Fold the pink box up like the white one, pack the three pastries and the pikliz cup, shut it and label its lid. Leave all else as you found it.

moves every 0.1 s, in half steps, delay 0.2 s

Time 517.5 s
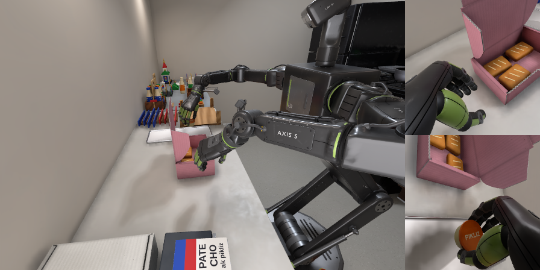C526 R482595490482598510453501412050t515514625i521578625m504580626r488573622l473575609e559550553 L505591384507591540599500483036t515478624i521427625m504428626r487427621l472426609e578540304

R535480410500470500500e460494471
R524492401498476500500e450494461
R515500397498482500500e446498454
R511506396500486500500e442504444
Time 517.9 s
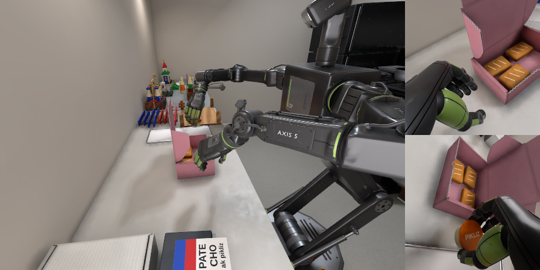C526 R490590473480598505478501403050t515514625i521578625m504580626r488573622l473575609e553549549 L505591384507591540599500483036t515478624i521427625m504428626r487427621l472426609e577540305

R510508400500488500500e445506441
R509508414500490500500e453500447
R508504436500492500500 Le500502500
R506500467e482502475
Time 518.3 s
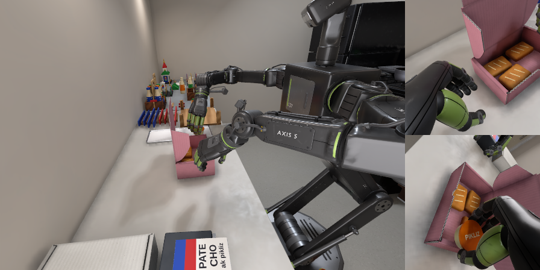C526 R493591450480598503490501401050t515514625i521578625m504580626r488573622l473575609e540549537 L504591384507591540599500483036t515478624i521427625m504428626r487427621l472426609e577540305

R502496490
R501502502
hold
hold
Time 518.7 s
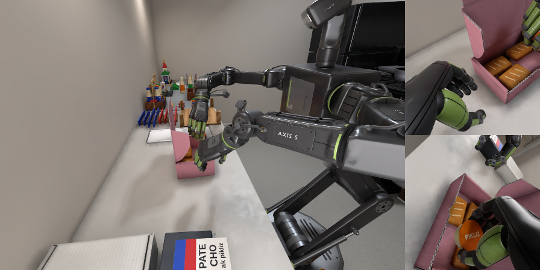C526 R493592441480598503493501400050t515514625i521578625m504580626r488573622l473575609e536549531 L505591383507591540599500483036t515478624i521427625m504428626r487427621l472426609e578541304

hold
hold
R501498502
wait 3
R501530504 L502498500
R499560504
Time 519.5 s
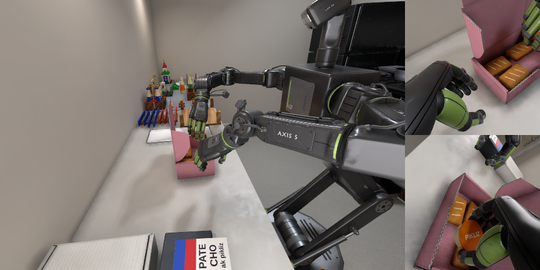C526 R493592441480598502493501400050t515514625i521578625m504580626r488573622l473575609e536549531 L505591383507591540599500483036t515478624i521427625m504428626r487427621l472426609e578541304

R499570504
R500564502
R501556502
R501542502
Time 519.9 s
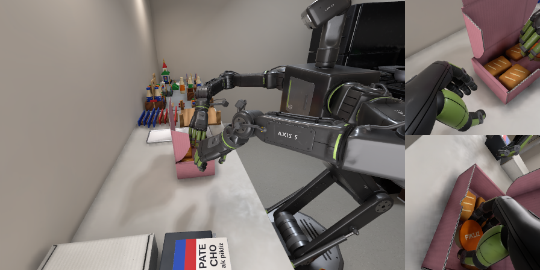C526 R493604442480598502493501400050t515514625i521578625m504580626r488573622l473575609e536554531 L505591383507591540599500483036t515478624i521427625m504428626r487427621l472426609e578541304

R502522500
hold
hold
hold
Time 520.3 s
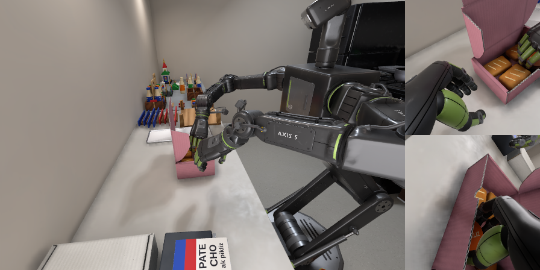C526 R492612442480598502493501400050t515514625i521578625m504580626r488573622l473575609e537559531 L505591383507591540599500483036t515478624i521427625m504428626r487427621l472426609e578541304

Rt500503500i500498500m500499500
Rt499500500i500499500m500499500
Rt500498500i500502500m500502500r500502500l500502500
Rt500496500i500505500m500505500r500505500l500505500
Rt500494500i500508500m500508500r500513500l500513500
Rm500507500l500509500
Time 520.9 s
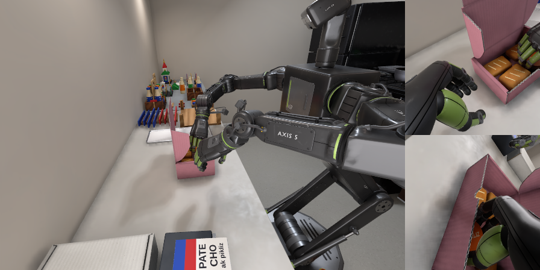C526 R492612442480598502493501400052t515512625i521579625m504581626r488574622l473576609e537559531 L505591383507591540599500483036t515478624i521427625m504428626r487427621l472426609e578541304

Rt500498500m500504500
Rm500500499l500502500
R501488502m500499500l500502500
R501470502m500498500
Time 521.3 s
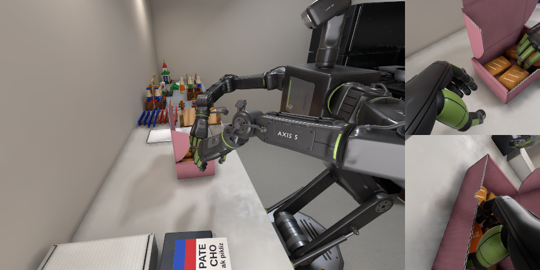C526 R492612442480598502493501400065t515507625i521586625m504588626r487586622l473587609e537559531 L505591383507591540599500483036t515478624i521427625m504428626r487427621l472426609e578541304

R502448500e499472504
R506428501e499464504
R506426501e499464504
R506436501
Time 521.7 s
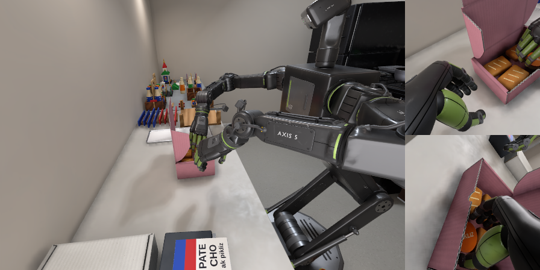C526 R493606442480598502493501400064t515507625i521586625m504587625r488587622l473589609e536556531 L505591383507591540599500483036t515478624i521427625m504428626r487427621l472426609e578541304

R506456501
R504478501
hold
R502498500
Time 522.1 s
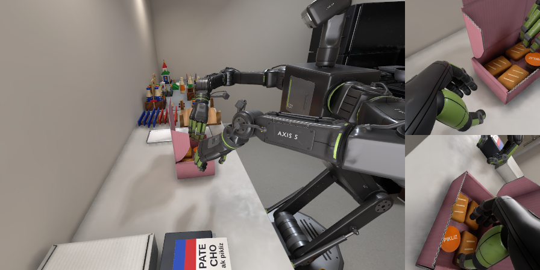C526 R493593442479598502493501400064t515507625i521586625m504586625r488587622l473589609e536549532 L505591383507591540599500483036t515478624i521427625m504428626r487427621l472426609e578540304

hold
R501494511495502497500t500511500i500488500m500488500r500488500l500489500 Lt500496500i500504500m500504500r500504500l500503500
R497486528488510489500
R495480544482516483500t500510500i500488500m500488500r500488500l500491499 Lt500499500i500500501m500501500
R496476550480518481500t500510500l500492500 Lt500494499i500502500m500502499
